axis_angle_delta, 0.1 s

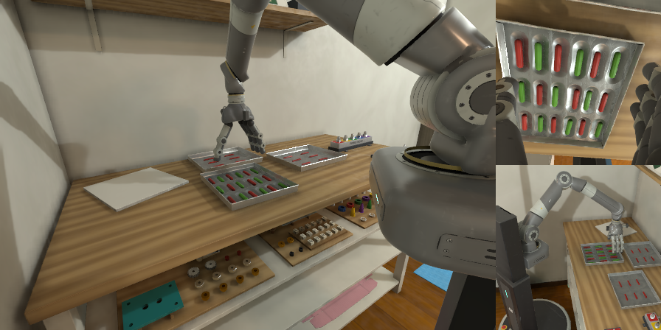R 578 -296 105, 0 0 -100, -55 -83 0, 152, tips 0 -91 176, 30 88 178, 0 88 178, -30 88 178. Base. Camera 226 454 332, 37 -87 -32, -92 -38 -3

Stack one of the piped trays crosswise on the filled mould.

position: 0.1 -0.2 -0.1; rotation: 0.00 0.00 -1.00 1.5; gripper: 13.5; thumb: 0.0 1.0 0.0; index: 0.0 -1.1 0.0; middle: 0.0 -1.1 0.0; ring: 0.0 -1.2 0.0
base: 0.0 0.0 0.0
